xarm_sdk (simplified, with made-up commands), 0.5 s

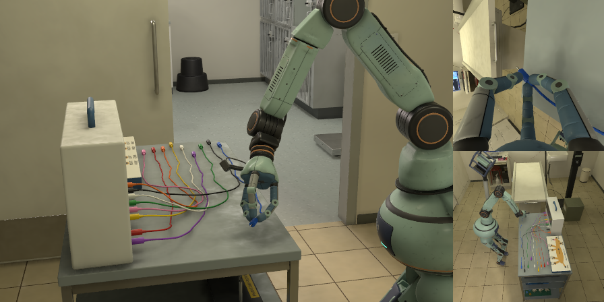R 414 207 59, 12 74 -67, -28 -62 -73, 10, tips 0 -19 147, 9 4 146, -9 3 146. Base. Camera 446 1472 621, 3 -95 -30, -100 -2 -1
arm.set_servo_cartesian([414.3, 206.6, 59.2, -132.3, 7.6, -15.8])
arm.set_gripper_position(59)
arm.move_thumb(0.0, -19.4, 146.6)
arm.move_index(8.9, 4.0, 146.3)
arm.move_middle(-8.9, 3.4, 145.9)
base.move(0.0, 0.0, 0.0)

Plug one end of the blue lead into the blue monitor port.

arm.set_servo_cartesian([491.3, 200.1, 64.1, -131.2, 15.0, -35.8])
arm.set_gripper_position(0)
arm.move_thumb(0.0, -18.9, 146.6)
arm.move_index(1.1, 4.3, 143.1)
arm.move_middle(-0.8, 1.7, 142.5)
